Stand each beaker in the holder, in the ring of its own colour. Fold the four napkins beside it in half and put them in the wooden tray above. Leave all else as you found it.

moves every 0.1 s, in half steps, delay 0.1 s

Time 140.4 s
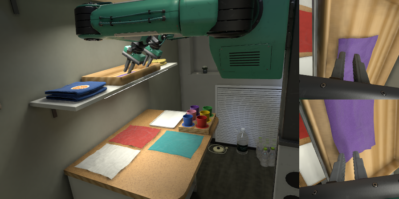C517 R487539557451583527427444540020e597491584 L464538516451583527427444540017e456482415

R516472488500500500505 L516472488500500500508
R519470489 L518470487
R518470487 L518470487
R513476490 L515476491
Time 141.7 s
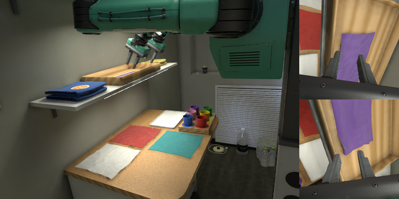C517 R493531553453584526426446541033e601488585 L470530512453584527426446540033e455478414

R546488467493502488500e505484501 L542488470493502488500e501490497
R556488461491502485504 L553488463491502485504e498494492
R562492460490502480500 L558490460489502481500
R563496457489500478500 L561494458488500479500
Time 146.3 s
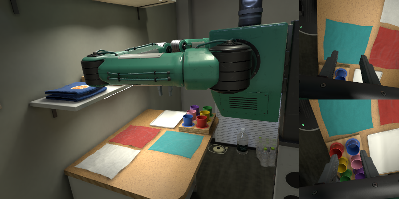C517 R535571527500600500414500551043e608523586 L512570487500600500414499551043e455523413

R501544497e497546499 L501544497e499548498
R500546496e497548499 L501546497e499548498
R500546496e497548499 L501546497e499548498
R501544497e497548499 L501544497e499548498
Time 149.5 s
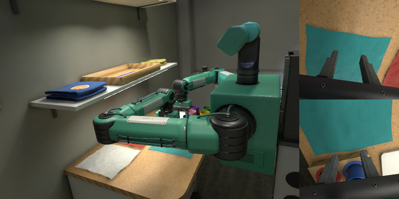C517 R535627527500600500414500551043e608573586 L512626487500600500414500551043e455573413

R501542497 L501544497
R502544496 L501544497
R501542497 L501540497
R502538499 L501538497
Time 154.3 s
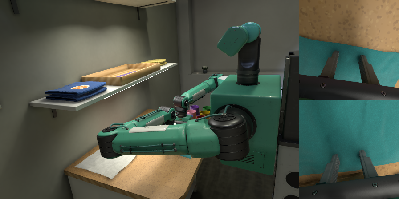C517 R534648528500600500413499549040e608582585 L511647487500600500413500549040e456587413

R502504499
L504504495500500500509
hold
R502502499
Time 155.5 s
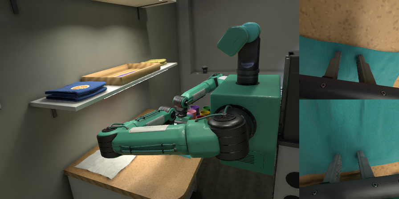C517 R534648528499600500413499549031e608582585 L511647487499600500413500549031e456587413

R503504498501500497495 L502504496499500498495
hold
R501502497
hold
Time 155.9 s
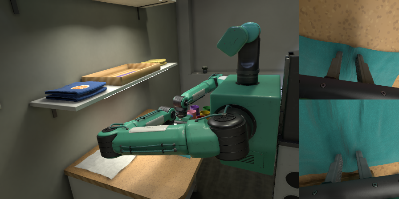C517 R534648528500600500413500549027e607582585 L511647487500600500413500549027e456587413

R503504498500500500495 L502504496500500500495
hold
hold
hold
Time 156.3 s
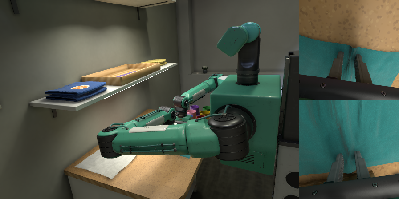C517 R534648528499600500413499549022e608582585 L511647487499600500413499549022e456587413

R503502498499500498495 L502504496499500498495
hold
R501504497
hold
R502504499500500500495 L501504497500500500495
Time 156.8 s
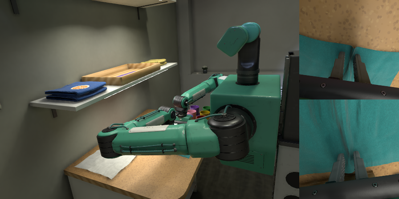C517 R534648528500600500413500549018e608582585 L511647487500600500413500549018e456587413

hold
L502506496
hold
R502502499501500497496 L502504496499502498496
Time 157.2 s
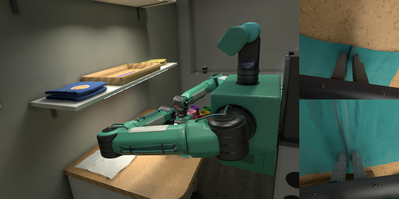C517 R534648528499600500413500549013e608582585 L511647487500600500413500549013e456587413

hold
R501504497500500500500
hold
R502504499500500500497 L502504496500500500497
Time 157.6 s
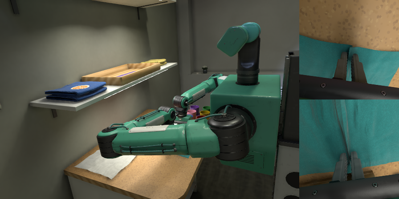C517 R534648528500600500413500549009e608582585 L511647487500600500413500549010e456587413

R502502499 L502506496500500500504
R501502497500500500504
R501504497 L502504496
R501504497500500500495 L502504496499500498490
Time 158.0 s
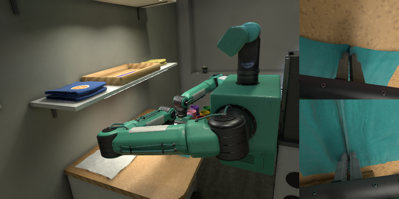C517 R534648528500600500413500549004e608582585 L511647487499600500413499549004e456587413

hold
R502502499
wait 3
R501504497 L502506496
hold
hold
R501500497 L502502496
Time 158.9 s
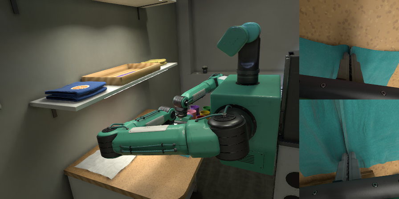C517 R534648528500600500413500549002e608582585 L511647487500600500413500549002e456587413

R501496497 L502498496
R501488497 L502490496
R502478499 L502480496
R502470499 L501470497
R501466497 L501466497
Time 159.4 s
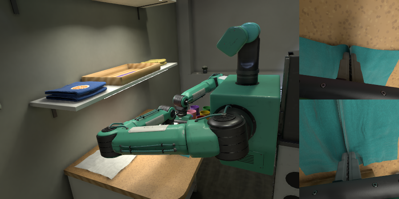C517 R534645528500600500413500549002e608581585 L511644487500600500413500549002e455585413

R499464498 L500464500
R499462498502500499500 L500464500
R499462498 L501462497
R501462497 L501462497
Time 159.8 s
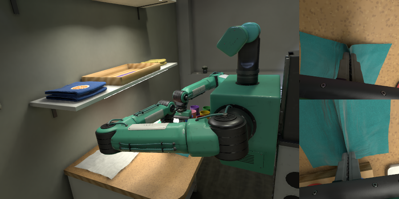C517 R534637528500600500413500549002e608578585 L511637487500600499413500549002e455581413

R501462497 L501462497
R501462497 L501462497
R501462497 L501462497
R501462497 L500462500
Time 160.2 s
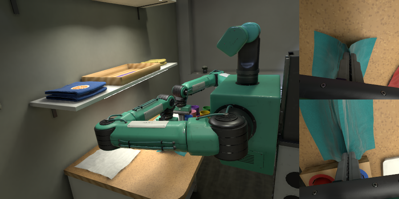C517 R534629528500600500413500549002e608575586 L511629487500600500413500549002e455577413

R501462497 L501462497
R501462497 L499462498
R501462497e496480500 L501462497e498492501
R499462498e495480499 L501462497e500474500
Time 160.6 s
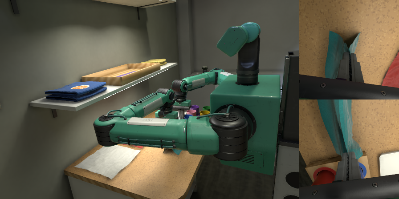C517 R534621528500600500413500549002e607571586 L511620487500600500413500549002e455573413

R499464498e495484499 L501462497
R501466497e497484499 L500464500
R501470497e497486499 L502470499
R501474497e495492499 L499476498
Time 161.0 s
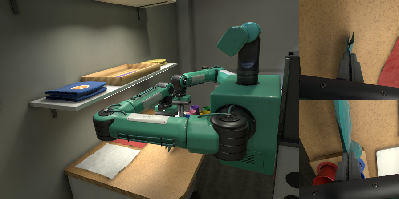C517 R534614528500600500413500549002e607568585 L511614487500600499413500549002e455568414

R501482497 L501482497
R501488497 L501490497
L501494497
hold
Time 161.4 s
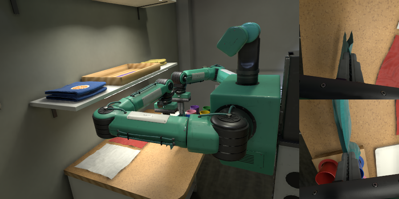C517 R534611528500600500413500549002e607567585 L511610487500600499413501549002e455566414

hold
hold
hold
hold
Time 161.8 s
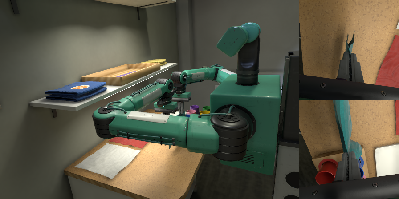C517 R534611528500600500413500549002e607567585 L511610487500600499413501549002e455566414

hold
hold
R501492497 L501494497
R501484497e497488499 L501486497e499490498
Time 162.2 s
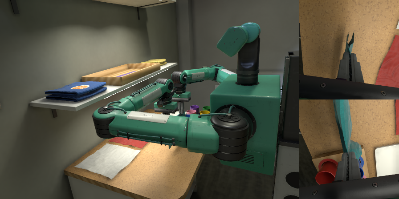C517 R534611528500600500413500549002e607567585 L511610487500600499413501549002e455566414

R501476497e497478499 L501476497e499480498
R501470497e498470501 L501470497e499472498
R501464497e498466501 L501464497e499466498
R501458497e498460501 L501458497e499460498
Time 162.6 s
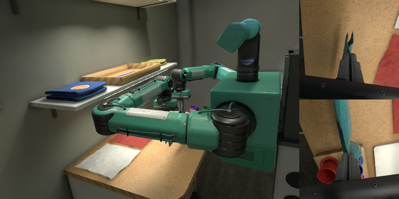C517 R534605528500600500413500549002e607560585 L511605487500600499413500549002e455560414

R501452497e498454501 L501452497e499456498
R501444497e497450499 L501444497e500450500
R501442497e497450499 L501442497e500450500
R501444497e497454499 L501446497e500452500
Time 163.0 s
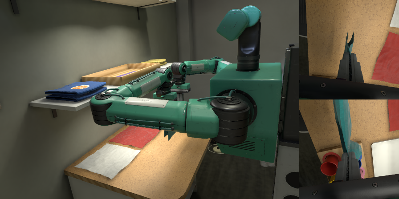C517 R534595528500600500413500549002e607550585 L511594487500600499413500549002e455549414

R501452497e497458499 L501452497e500458500
R501458497e497462499 L502458499e500462500
R501464497e498466501 L502464499e500468500
R501462497e498464501 L501462497e499466498
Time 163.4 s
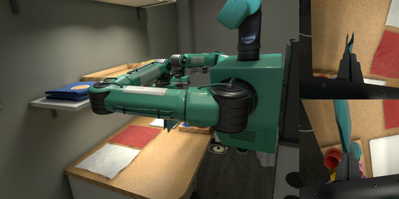C517 R534585528500600500413500549002e607541585 L511585487500600500413500549002e455541414

R501460497e498460501 L501460497e499462498
R501456497e498458501 L501456497e499458498
R501454497e498456501 L502454496e499458498
R501452497e498454501 L502452496e499456498
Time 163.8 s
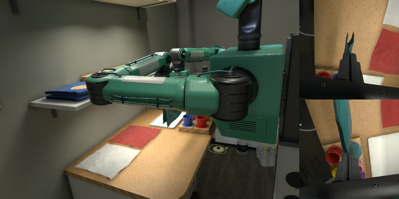C517 R534577528500600500413500549002e607532585 L511576487500600499413501549002e455532414

R501450497e497454499 L501452497e499454498
R501454497e497458499 L501454497e499456498
R501458497e497460499 L501456497e499462498
R501460497e497462499 L501458497e499464498
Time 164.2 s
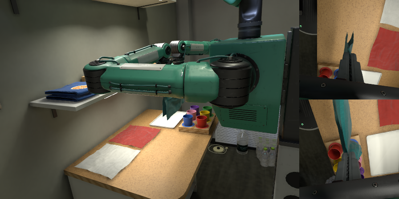C517 R534566528500600500413500549002e607523585 L511565487500600500413500549002e455522414

R501462497e498466501 L501464497e499466498
R502458496e498462501 L501460497e499462498
R502454496e498456501 L501454497e499458498
R501452497e497454499 L501452497e499456498
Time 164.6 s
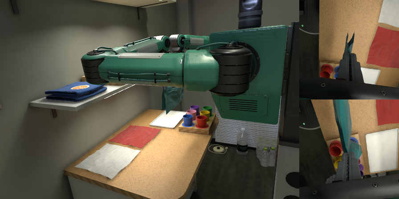C517 R534559528500600500413500549002e607514585 L511558487500600499413501549002e455513414

R501452497e497458499 L502454496e499458498
R501460497e497464499 L501460497e499464498
R500464496e496468500 L501464497e500468500
R501462497e497464499 L501462497e499466498
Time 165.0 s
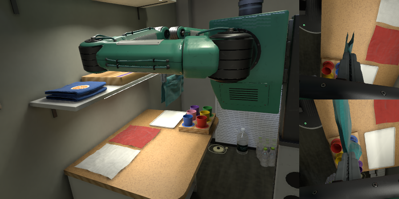C517 R534550528500600500413500549002e607506585 L511549487500600500413500549002e455505414

R501464497e498466501 L501464497e499468498
R502460496e498464501 L501462495e499464498
R502454496e497458499 L501456495e499458498
R501454497e497456499 L501454497e499458498
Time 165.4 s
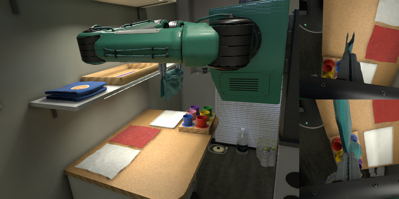C517 R534540528500600500413500549002e607497585 L511540487500600499413500549002e455497414

R500456496e498458501 L501456497e500460500
R500458496e496462500 L501458497e500460500
R501458497e497460499 L501458497e499460498
R501462497e498464501 L501462497e499466498
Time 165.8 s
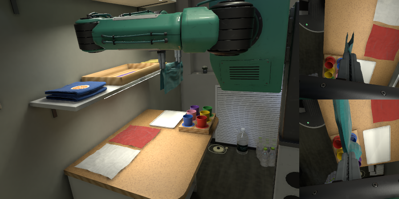C517 R534533528500600500413500549002e607488585 L511532487500600499413500549002e455488414

R502466496e500464500 L502466496e497466499
R502474496e498470501 L502474496e499472498
R501482497e498482501 L501484497e498486497
R501490497e497494499 L500492496e499496498
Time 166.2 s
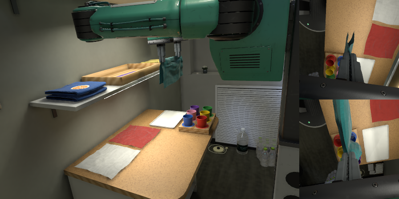C517 R534527528500600500413500549002e607482585 L511526487500600500413500549002e455482414

hold
L501496497
L501496497
hold
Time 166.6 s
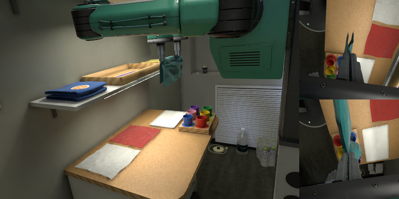C517 R534526528500600500413500549002e607482585 L511525487500600499413501549002e455482414

hold
hold
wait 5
R496494498501500502500 L499494498502500503500
R493490500503500505500 L494490501503498505500
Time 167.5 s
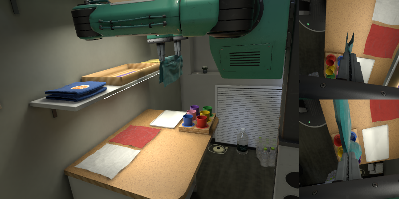C517 R534526528500600500413500549002e607482585 L511525487499600500413500549002e455481414

R488486503505500509500 L488486503505498509500
R481480507507500512500 L481480507507500512500
R472472512509498515500 L474474511509500515500
R467468515510498520500 L469468514511500519500
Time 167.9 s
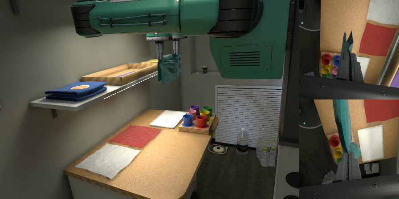C517 R530523530493600504413492549002e606481585 L507522489493600504413492549002e455477413

R462464518513500525500 L463462516515500524500
R459458520514500527500 L459458518516500526500
R458456519516498526500 L458458519514498527500
R458458519516498526500 L458458519514498527500
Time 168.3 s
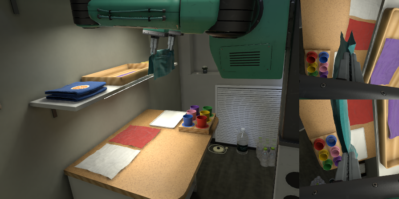C517 R522515535476596513416473547002e606478585 L499514494476596514416473547002e456470412

R456460520514500527500e499488498 L457460522514500527500
R455462523514500527500 L455462523516500526500
R452468525515500524500 L453466524515500524500
R450474526515500524500 L449472524515500524500e503480493
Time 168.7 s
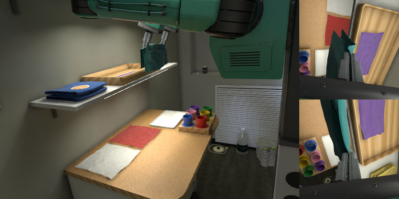C517 R512507540459588522423453542002e606477585 L490506499459588523423453542002e457464411

R445480529512500523500 L444482527512498523500e502484496
R442486531511500522500 L443488530512498523500e502492499
R441494534510500520500 L443494533511500519500e500502500
R441496534510500517500 L441496534509502515500
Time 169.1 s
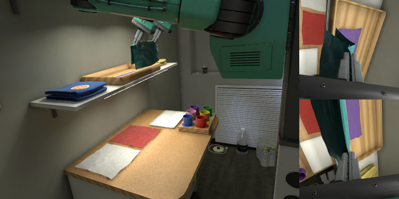C517 R500504547446578530431438538002e604478585 L478503506445578530431437537002e458462411

R440498532508500514500 L440498532508500514500
R439500530506500510500 L440500532506500510500
R440500532504500507500 L440502532504500507500
R442500531503498505500e469504495 L442502531
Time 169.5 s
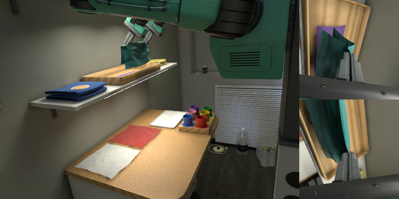C517 R485504556439572534437430534002e598481584 L463503515438571533437430534002e457464412

R443502530e465500493 L443502530
R447502528 L446502526501500502500
R448504527 L447506525e502510511
R452506525 L451506523e503506512
